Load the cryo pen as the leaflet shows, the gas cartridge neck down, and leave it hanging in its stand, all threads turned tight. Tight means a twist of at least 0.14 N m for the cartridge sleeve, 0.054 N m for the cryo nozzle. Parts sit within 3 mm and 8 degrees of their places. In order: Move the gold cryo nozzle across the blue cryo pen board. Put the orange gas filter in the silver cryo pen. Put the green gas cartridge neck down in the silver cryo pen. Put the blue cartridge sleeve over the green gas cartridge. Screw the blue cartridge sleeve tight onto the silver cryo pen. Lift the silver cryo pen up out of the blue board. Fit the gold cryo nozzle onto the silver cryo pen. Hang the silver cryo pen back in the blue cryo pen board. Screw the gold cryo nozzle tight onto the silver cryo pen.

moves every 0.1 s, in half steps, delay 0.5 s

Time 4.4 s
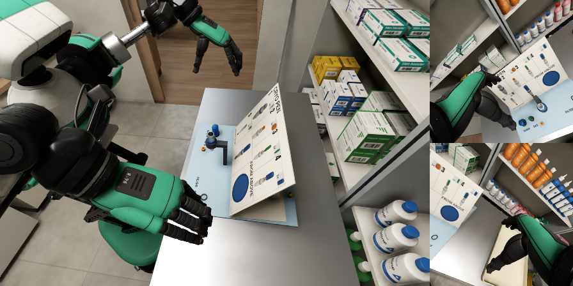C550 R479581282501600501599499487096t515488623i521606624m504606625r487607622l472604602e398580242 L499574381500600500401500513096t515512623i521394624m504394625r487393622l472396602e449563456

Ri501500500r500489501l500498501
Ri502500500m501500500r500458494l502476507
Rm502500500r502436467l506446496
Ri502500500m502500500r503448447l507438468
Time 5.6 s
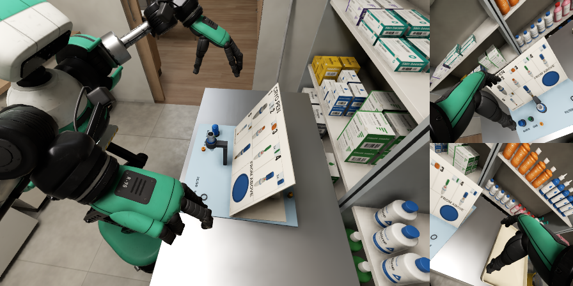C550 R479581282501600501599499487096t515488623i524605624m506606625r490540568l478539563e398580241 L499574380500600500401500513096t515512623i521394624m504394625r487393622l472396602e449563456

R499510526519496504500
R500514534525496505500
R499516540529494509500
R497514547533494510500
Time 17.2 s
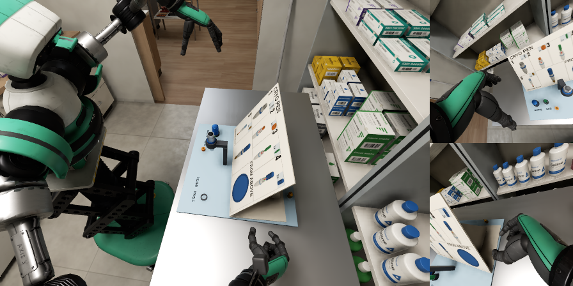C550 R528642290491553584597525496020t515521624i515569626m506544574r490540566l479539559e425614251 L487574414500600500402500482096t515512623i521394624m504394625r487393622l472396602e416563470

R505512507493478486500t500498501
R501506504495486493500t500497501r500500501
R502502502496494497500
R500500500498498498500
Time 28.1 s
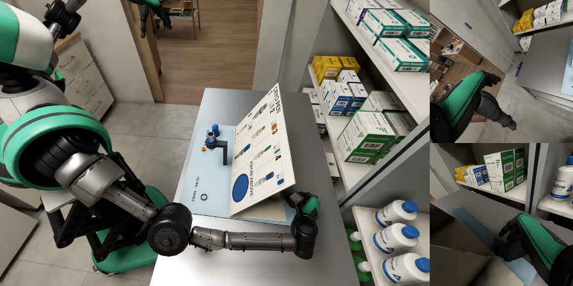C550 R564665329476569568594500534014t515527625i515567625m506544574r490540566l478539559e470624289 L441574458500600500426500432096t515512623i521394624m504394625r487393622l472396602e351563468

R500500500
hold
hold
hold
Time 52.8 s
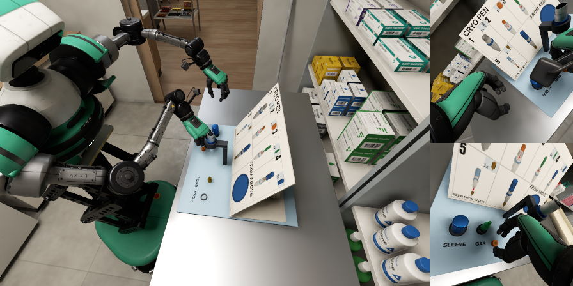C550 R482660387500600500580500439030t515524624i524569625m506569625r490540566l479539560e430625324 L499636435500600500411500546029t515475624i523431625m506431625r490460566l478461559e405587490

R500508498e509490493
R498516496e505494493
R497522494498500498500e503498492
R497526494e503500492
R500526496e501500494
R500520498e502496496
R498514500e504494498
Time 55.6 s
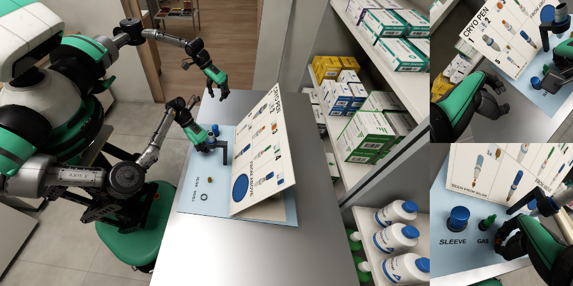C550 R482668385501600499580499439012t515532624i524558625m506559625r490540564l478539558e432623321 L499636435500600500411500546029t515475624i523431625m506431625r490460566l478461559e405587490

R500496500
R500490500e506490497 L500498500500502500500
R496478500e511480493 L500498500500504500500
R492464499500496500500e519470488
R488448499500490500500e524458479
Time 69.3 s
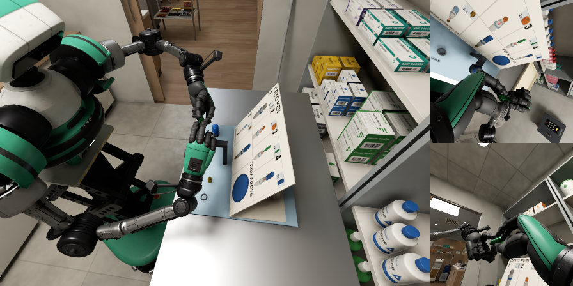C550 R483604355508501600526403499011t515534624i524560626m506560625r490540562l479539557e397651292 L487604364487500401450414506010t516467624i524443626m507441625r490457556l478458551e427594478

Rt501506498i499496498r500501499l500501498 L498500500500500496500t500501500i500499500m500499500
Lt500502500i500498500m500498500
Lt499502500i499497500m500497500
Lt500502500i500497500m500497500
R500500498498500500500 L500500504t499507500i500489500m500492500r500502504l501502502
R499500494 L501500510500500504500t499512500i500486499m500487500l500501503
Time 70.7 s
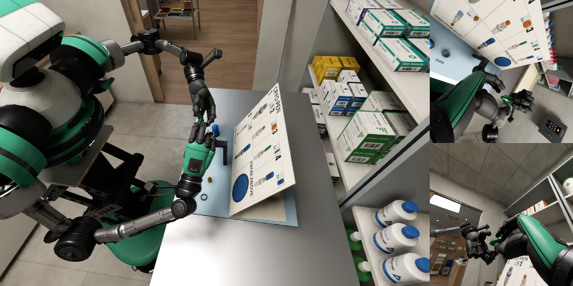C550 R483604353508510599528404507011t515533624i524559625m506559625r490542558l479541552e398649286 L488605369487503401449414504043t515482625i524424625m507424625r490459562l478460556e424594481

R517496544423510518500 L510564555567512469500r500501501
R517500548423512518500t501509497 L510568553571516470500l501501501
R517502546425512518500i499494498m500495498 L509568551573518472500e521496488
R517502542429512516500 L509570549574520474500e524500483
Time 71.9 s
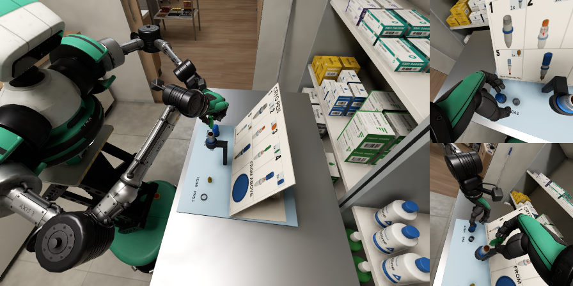C550 R492609368498600509560494580010t514534624i524559625m506560626r490543556l478541551e436593280 L494643404497597475411486456044t515483625i524424625m507424625r490460566l479461560e429592478

L500502500
hold
hold
hold
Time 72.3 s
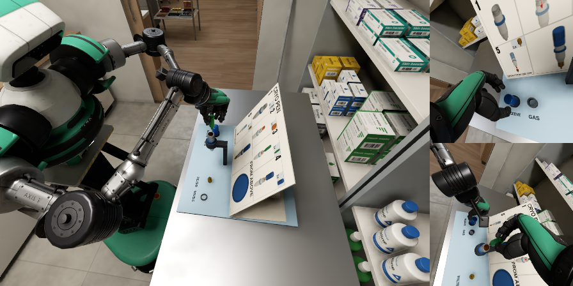C550 R493610370498600500561502579010t514534624i524559625m506560626r490543556l478541551e438590283 L495650410500600499408499461044t515483625i524424625m507424625r490460566l479461560e431594476

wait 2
L500502500
R498502498 L500506502
R496506496498500498500 L500514502
R496510496 L502520500
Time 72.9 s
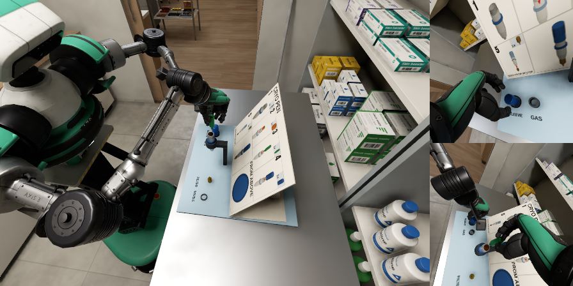C550 R493610370498600500561502579010t514534624i524559625m506560626r490543556l478541551e438590283 L495651410500600500408500462044t515483625i524424625m507424625r490460566l479461560e431594475

R494512497 L502524500502500500500
R496514496498500498500 L502530500
R496516496 L500534500
R496516496 L500534500
R498516498 L498530500
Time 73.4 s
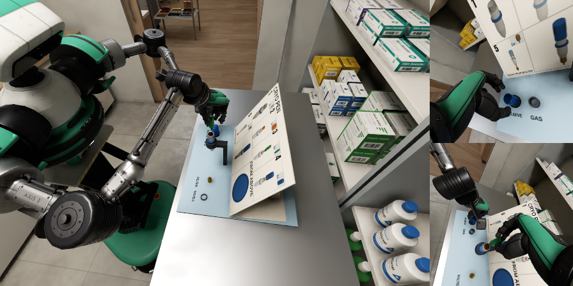C550 R492611369498600499561502579010t514534624i524559625m506560626r490543556l478541551e437591283 L496653410500600500408500462044t515483625i524424625m507424625r490460566l479461560e431595475

R498516498 L498528500e502504498
R498518500 L500520500e504500498
R498516500 L500512500
R500514500
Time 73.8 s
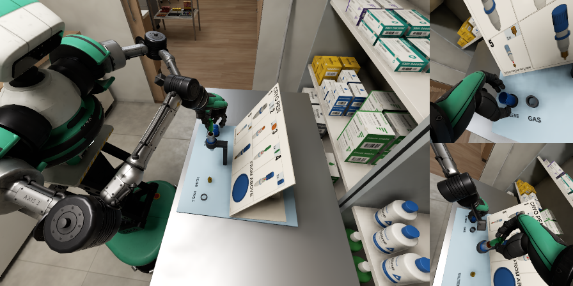C550 R491614368499600498561502579010t514534624i524559625m506560626r490543556l478541551e437592281 L496660410500600501408500462044t515483625i524424625m507424625r490460566l479461560e432597474

R500512498 L500500500
R500512498
R500510500
R500506500
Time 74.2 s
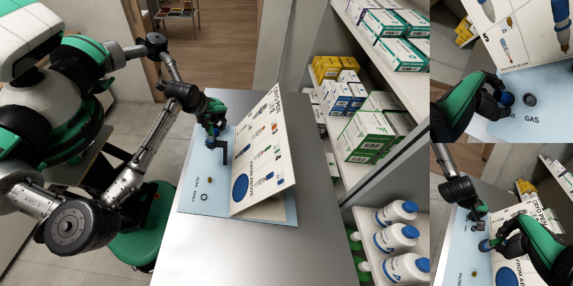C550 R491618368499600498561503579010t514534624i524559625m506560626r490543556l478541551e436594281 L496665410500600501408500462044t515483625i524424625m507424625r490460566l479461560e432598474

R500504500
Rt502508498
hold
hold
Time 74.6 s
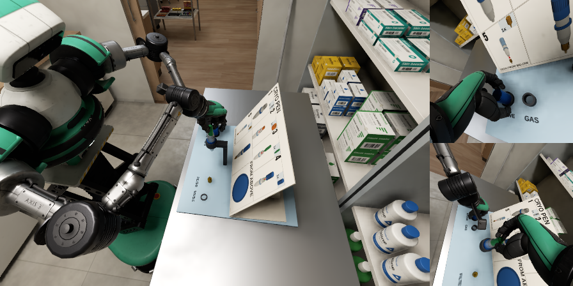C550 R491621368499600498561502579010t514534624i524559625m506560626r490543556l478541551e436596280 L496665410500600501408500462044t515483625i524424625m507424625r490460566l479461560e432598474

hold
hold
Rt501505499i499497499m500498499 Lt500494500i500505500m500505500
Rt500501500i500500501m500500501
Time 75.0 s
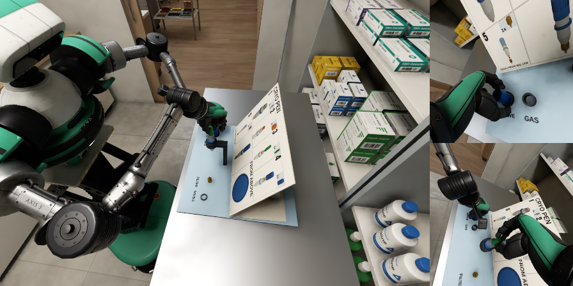C550 R491621368499600498561502579010t515534624i524559625m506559625r490543556l478541551e436596280 L496665410500600501408500462044t515483625i524424625m507424625r490460566l479461560e432598474

Rt500499500i500501500m500501500 Lm500505500
Rt500498500i500502500m500502500 Lt500495500i500504500m500505500
Rt500498500i500502499m500502499 Lt500495500i500504500m500505500
Rt500497500i500503500m500503500 Lt500495500i500504500m500505500
Rt500492500i500509500m500509500r500499502l500500502 Lt499494500i500504500m500505500
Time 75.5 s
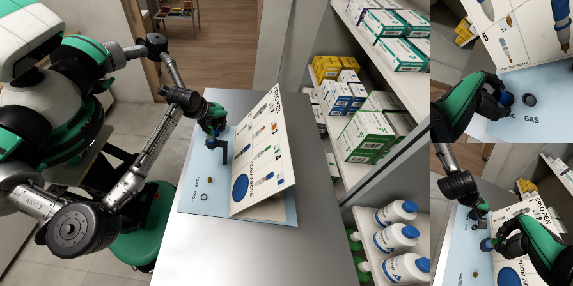C550 R491621368499600498561502579012t515533624i523559626m506559626r490543556l478541551e436596280 L496665410500600501408500462037t515479625i524427625m507428625r490460566l479461560e432598474

Rt500492500i500509500m500509500r500498506l500499503 Lt499499499i500504500m500501500
Rr500499505l500498506 Li500504500
Rr500499503 Lt500493499i499501500m499503499
Rr500500502l500500503 Lt502485497i499503499m499507498r500500498l500499498
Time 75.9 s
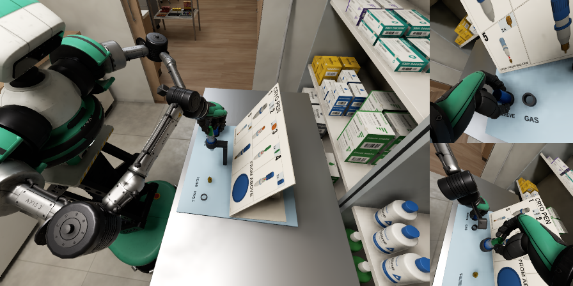C550 R491621368499600498561502579016t515530625i524562625m506562625r490543556l478541551e436596280 L496665410500600501408500462026t516474625i524432625m507433625r490460566l479461560e432598474

Rr500500502l501500502 Lt502482495i499505498m499508497r500500497l501500497
Rr500500502 Lt502484495m500508497
Rr500500502 Li499508498m500509497r500500497l501500497
Rr500500502l500500501 Lr500500497
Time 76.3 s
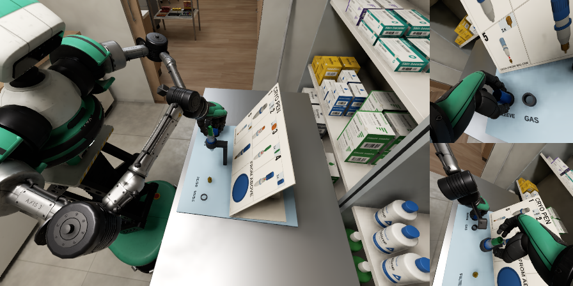C550 R491621368499600498561502579033t514523625i524571625m506571625r490541561l478539556e436596280 L496665410500600501408500462025t515474624i524434626m507434626r490460566l479461560e432598474

Rl500500501 Lt500485496l500500498
Rr500500502 Lt500484496r500500497l500500498
R498496500r500499501 Lt500483496i499508498m500509497l500500498
R498490500 Lt500482495r500499497l500499498
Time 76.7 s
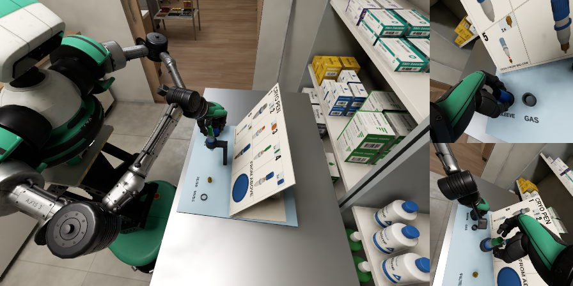C550 R491621368499600498561502579033t514523625i524571625m506571625r490541564l479539558e436596280 L496665410500600501408500462022t516471624i524433625m506434626r490460563l479461557e432598474

R500482500502502500500 Ll500499498
R502476498506502499500 Li498509497m500510496r500499498
R501472492512506499500 L500496500t501481494r500499498l500499499
R503470486522510500500 L500490500l500499499
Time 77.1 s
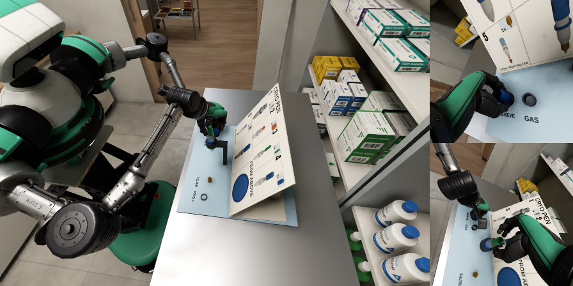C550 R491621368499600498561502579033t514522625i524571625m506571625r490541566l479539559e436596280 L496665410500600501408500462022t516471625i524434625m506435626r490460560l479461554e432598474

R504474481532514501500 L498478496500498500500
R506478477540518502500e467528451 L495464492500494500500t501480494r499498499l500499499
R505492471549522505500 L493448489500488500500m499511496
R507506467555524508500 L490432483500482500500i499510498
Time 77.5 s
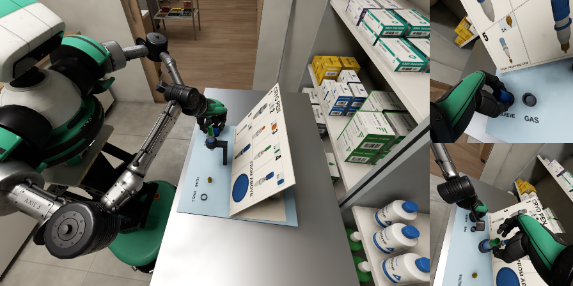C550 R491617368500600502563499578033t514522625i524571625m506571625r490540566l479539559e435595279 L496665410500600501408500462022t515471625i524434625m507435626r491459557l479459552e432598474

R508520465558524512500 L485418475500474500500t501479493
R509530467560522518500 L483404470500468500500e537474466
R509538469559520524500 L480394466500462500500e544466455
R511544469557518528500 L478390462500458502500e548448445
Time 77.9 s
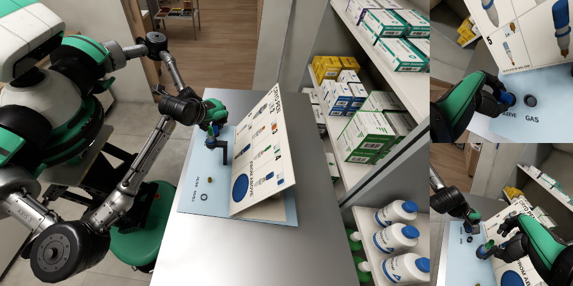C550 R492612365500595530572479566033t514522625i524571625m506571625r490540566l479539559e429601269 L495658409500600501409500458022t515471625i523434625m507435626r490457556l478458551e433596473

R511548469556514534500 L477392458500456502500e547420435
R509552471556510538500 L481398454502454502500e539384428
R509548475553506541500e475536509 L487406451502448502500e525362415
R508546483547502541500e475556531 L494420446502442500500e512366402
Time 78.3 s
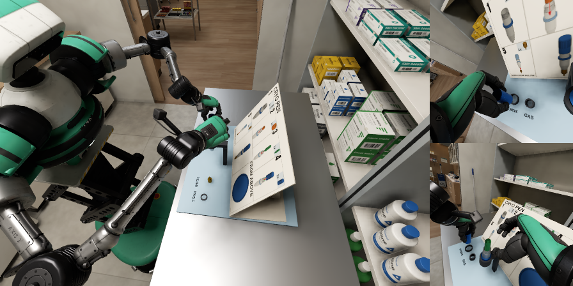C550 R494617360497574567585466541033t514522625i524571625m506571625r490540566l479539559e416615261 L492639403501600500421501439022t515471625i524434626m506435626r490457556l478458551e440591467

R505538489540500536500e482558540 L502436441500436500500e505388391
R500536498534496533500 L509454437500434500500e500416381
R502524502525496524500 L517470434500436500500e498444382
R501518506516496518500 L520488438500440500500e500472385
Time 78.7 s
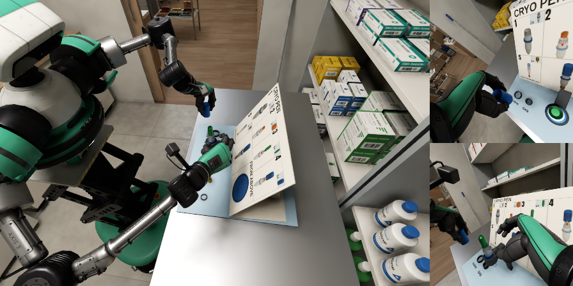C550 R496626355488540591595479522033t514522625i524571625m506571625r490540566l479539559e408626262 L487618393500600500446500416022t515471625i524434626m506435626r490457556l478458551e447570452

R499510510509498511500 L519500448500448500500e498490404
R497506510505498506500 L516504460498460500500e496496422
R497502508 L511504473498472500500e496502446
R498498504 L506504483500484500500e497504468
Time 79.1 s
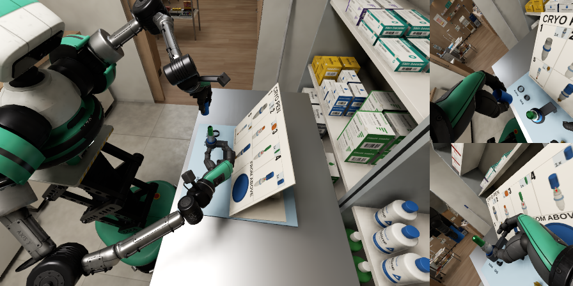C550 R496631354480513597598496521033t514522625i524571625m506571625r490540566l479539559e405635269 L489607380500600501489501401022t515471625i524434626m506435626r490457556l478458551e448551428

L503506492500494500500
hold
hold
hold
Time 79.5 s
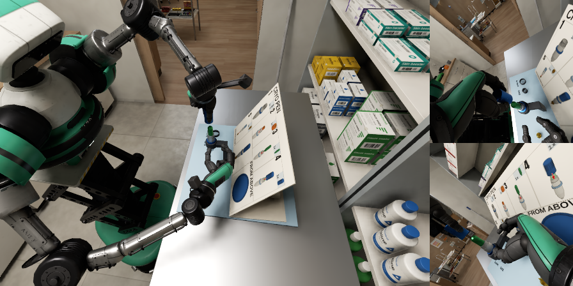C550 R496632356478507597598500522033t514522625i524571625m506571625r490540566l479539559e405637271 L492608371500600500520500402022t515471625i524434626m506435626r490457556l478458551e447550411

hold
hold
hold
Lt500480494i498511497
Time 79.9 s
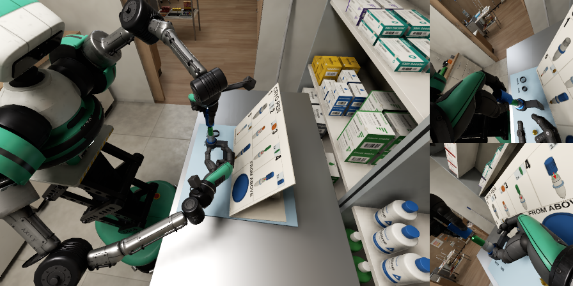C550 R496632356478507597598500522033t514522625i524571625m506571625r490540566l479539559e405637271 L493608370500600500523500403022t515471625i524434626m506435626r490457556l478458551e447551409

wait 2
Rt501499500i500502500
Rt500492501i498511502m500491495
Rt500480502i496521502m499478478
Rt500472500i493528499m500473459
Rt501473497i495524496m501482459
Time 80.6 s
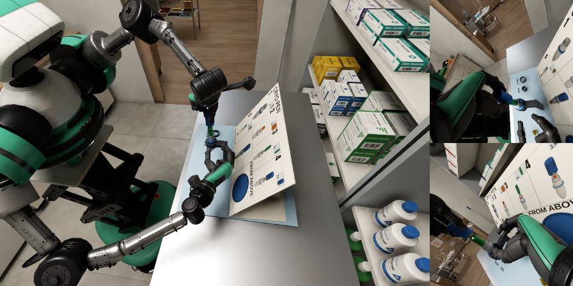C550 R496632356478507597598500522033t514522625i524571625m506571625r490540566l479539559e405637271 L493608370500600500523500403022t514471625i523434626m506435626r490457556l478458551e447551409

Ri495514496
Rt500492498m500500488
Rm500500495
Rm500501497
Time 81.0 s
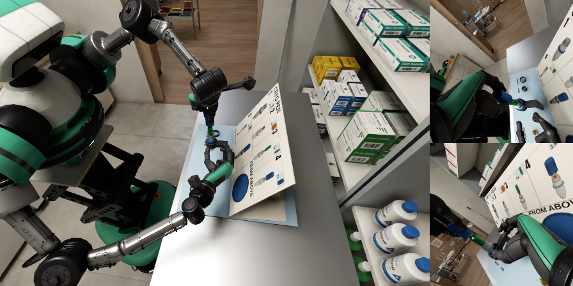C550 R496632356478507597598500522046t514510627i521587628m505555612r490540566l479539559e405637271 L493608370500600500523500403022t514471625i523434626m506435626r490457556l478458551e447551409

hold
hold
hold
hold
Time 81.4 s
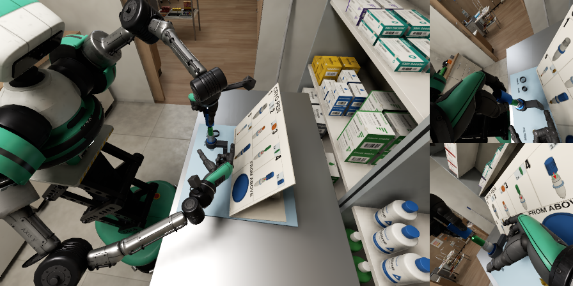C550 R496632356478507597598500522071t515488623i515605624m506543577r490540566l479539559e405637271 L493608370500600500523500403022t514471625i523434626m506435626r490457556l478458551e447551409

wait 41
Lt502480494i499511496
hold
hold
R498500504t500503501i500490502 L500500500
R499500506t500509501i500485502 L500504498502498498500
R497500508t500511501i500483501 L498510498
R495500511t500512500i500488500 L498514496502500498500
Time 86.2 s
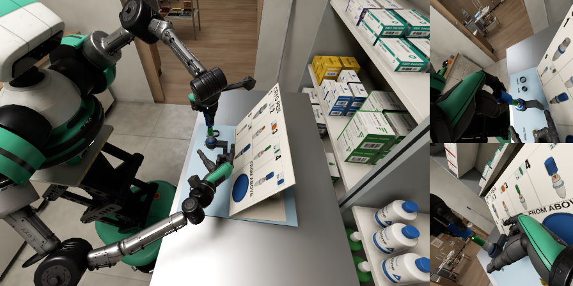C550 R496632356478507597598500522071t515488623i515605624m506544575r490540566l479539559e405637271 L493608370500600500523500403022t515471625i524435625m506435626r490457556l478458551e447551409

R493500511t500511500i500489500 L500520498
R493500511t500512500i500488500 L500526498502500498500
R495500509t500513500i500488500 L500530500
R495500509t500512500i500495500 L498532500
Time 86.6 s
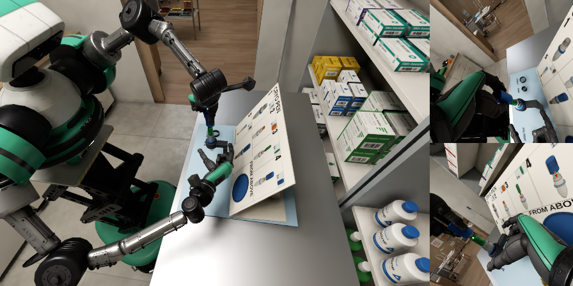C550 R496632357478507597598500522056t515496625i515591626m506544575r490540566l479539559e405637271 L493610369501600501524501403022t515471625i524435625m506435626r490457556l478458551e447551409

R493500509t500511500i500496500 L498528500
R493498511t500502500i500495499m500500499 L500522500
R495498509i500498500 L500516500
R495500509t500502500 L500512500
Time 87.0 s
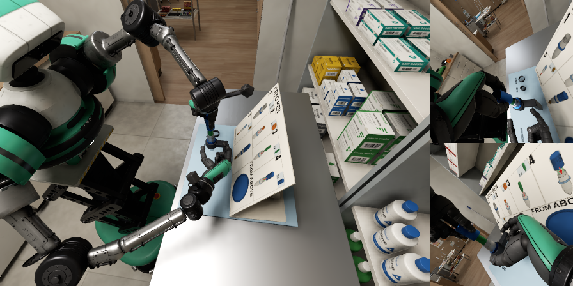C550 R495632359478507597598500522035t515510624i515577625m506544575r490540566l479539559e405637271 L493615369502600502524502403022t515471625i524435625m506435626r490457556l478458551e448553408

R493500511t500507499i500495499 L498510500
R493500513t500502500i500501500m500500501 L498508500
R495500513t500504500i500496500 L500506500
R496500515t500499501i500503501
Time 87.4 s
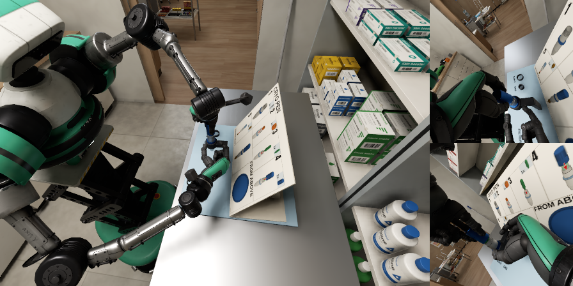C550 R493632361478507597598500522025t515517624i515572625m506544574r490540566l479539559e405637272 L493620369502600502524502403022t515471625i524435625m506435626r490457556l478458551e449555408

R496500517 L500500500
R496500519t500499500
R496500517
R496500515
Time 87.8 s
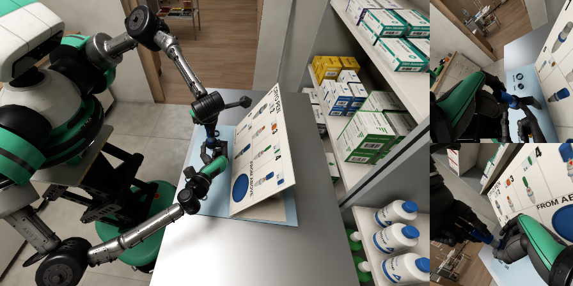C550 R492633364478507597598500522022t515521624i515571625m506544574r490540566l479539559e404638272 L493622369502600502524502403022t515471625i524435625m506435625r490457556l478458551e450556408

R497500510
R499500506
hold
hold
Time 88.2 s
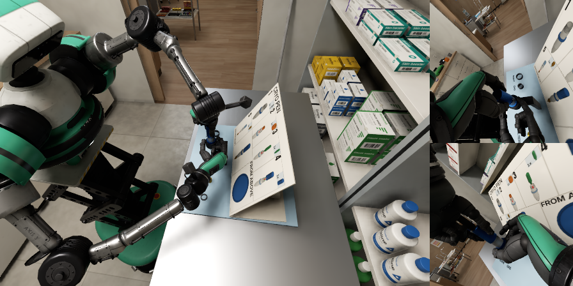C550 R491633367478507597598500522022t515521625i515573626m506544575r490540566l479539559e405638273 L493622369502600502524502403022t515471625i524435625m506435625r490457556l478458551e450556408

hold
hold
hold
R500500500500504500500t500506500i500494500 L500500500498502502500
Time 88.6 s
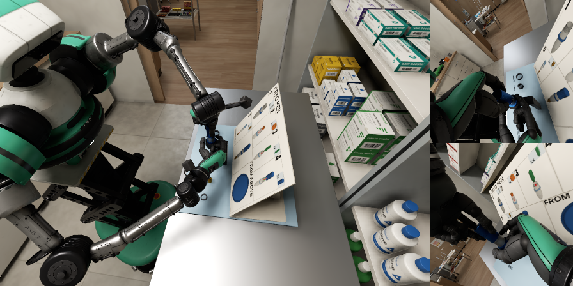C550 R491633369478507597598500522022t515521624i515573626m506544575r490540566l479539559e405638274 L493622369502600502524502403022t515471625i524435625m506435625r490457556l478458551e450556408

R502500500 L500502502496504504500
R500500500500504500500i500494500 L500502502496504502500
Rt500505500i500494500 L500502500498506500500
Rt500504500i500494500 L500502500500522500500
R500500500t500504500i500498500 L500502500500544500500e492478515
Rt500503499i500494498 L500502500500574500500
Rt501511497i502487496m500500497r500500498l500500499 L500502500500600500500e483460550
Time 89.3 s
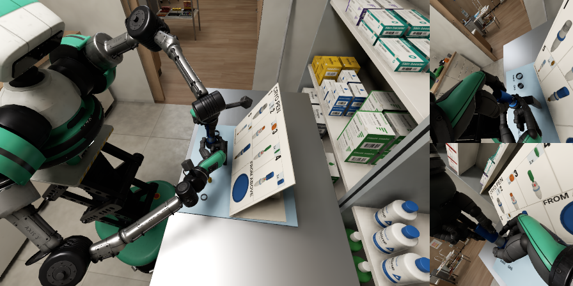C550 R491633369480507598598500520015t515526624i515568626m506544575r490540566l479539559e405638273 L493622369500600500522500402021t515471625i524435625m506435625r490457556l478458551e450556409

Rt501517494i503479493r500500497l500500497 L498502500500612500500
Rt502519493i504478492m500500497l501500497 L498502500500614500500
Rt501519494m500500497r500500497 L498502500500614502500e479480591
Rm500500497r500500497l501501498 L500502500498614500500t499480494
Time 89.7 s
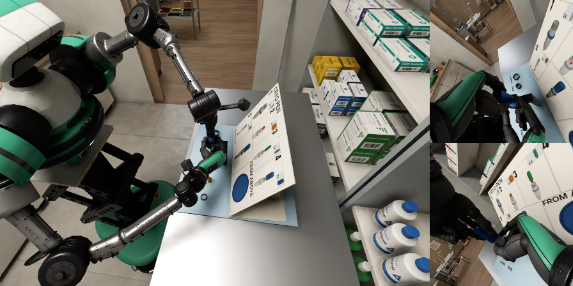C550 R491633369481507598598500519012t515528625i515566626m506544575r490540566l479539559e405638273 L493622369500600500500500400021t515471625i524435625m506435625r490457556l478458551e448552413

Rm500500497l500500498 L498502498498614500500e477506605
Rm500500497r500500497l500500498 L498502498498616500500
Rm500500497r500500497l500500498 L498502498498616500500e474532601
L498502500498612500500
